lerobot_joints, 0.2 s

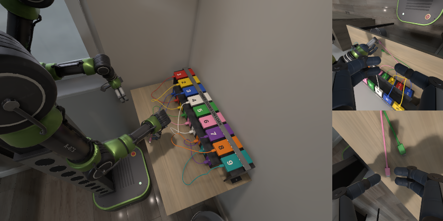R joints -28 -4 81 33 -99 57, 312 -28 33, 0 0 -100, 87 -49 0, 25, tips 0 -22 129, 12 20 130, -12 21 131. L joints -4 -46 135 -8 -79 -77, 231 155 199, 24 -53 -81, 0 84 -55, 25, tips 0 22 129, 12 -21 130, -12 -21 131. Torso joints 807. Base. Camera 254 -455 910, 20 54 -82, 94 -33 1
{"right_j1.pos": -28.4, "right_j2.pos": -4.3, "right_j3.pos": 81.0, "right_j4.pos": 33.4, "right_j5.pos": -98.9, "right_j6.pos": 56.6, "right_grip.pos": 20, "right_thumb_x.pos": 0.0, "right_thumb_y.pos": -21.8, "right_thumb_z.pos": 129.5, "right_index_x.pos": 11.5, "right_index_y.pos": 20.4, "right_index_z.pos": 130.4, "right_middle_x.pos": -11.5, "right_middle_y.pos": 20.9, "right_middle_z.pos": 131.0, "left_j1.pos": -4.0, "left_j2.pos": -46.3, "left_j3.pos": 135.4, "left_j4.pos": -8.4, "left_j5.pos": -78.9, "left_j6.pos": -76.7, "left_grip.pos": 20, "left_thumb_x.pos": 0.0, "left_thumb_y.pos": 21.7, "left_thumb_z.pos": 129.4, "left_index_x.pos": 11.5, "left_index_y.pos": -20.8, "left_index_z.pos": 130.3, "left_middle_x.pos": -11.5, "left_middle_y.pos": -20.7, "left_middle_z.pos": 130.9, "t1.pos": 806.6, "forward.pos": 0.0, "left.pos": 0.0, "turn_left.pos": 0.0}

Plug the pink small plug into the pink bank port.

{"right_j1.pos": -28.4, "right_j2.pos": -3.0, "right_j3.pos": 76.1, "right_j4.pos": 33.0, "right_j5.pos": -96.1, "right_j6.pos": 54.5, "right_grip.pos": 20, "right_thumb_x.pos": 0.0, "right_thumb_y.pos": -22.1, "right_thumb_z.pos": 129.4, "right_index_x.pos": 11.5, "right_index_y.pos": 20.5, "right_index_z.pos": 130.3, "right_middle_x.pos": -11.5, "right_middle_y.pos": 21.0, "right_middle_z.pos": 130.9, "left_j1.pos": -3.9, "left_j2.pos": -46.3, "left_j3.pos": 135.4, "left_j4.pos": -8.4, "left_j5.pos": -78.9, "left_j6.pos": -76.7, "left_grip.pos": 20, "left_thumb_x.pos": 0.0, "left_thumb_y.pos": 22.0, "left_thumb_z.pos": 129.3, "left_index_x.pos": 11.5, "left_index_y.pos": -20.9, "left_index_z.pos": 130.2, "left_middle_x.pos": -11.5, "left_middle_y.pos": -20.0, "left_middle_z.pos": 130.7, "t1.pos": 806.6, "forward.pos": 0.1, "left.pos": -0.1, "turn_left.pos": 0.0}
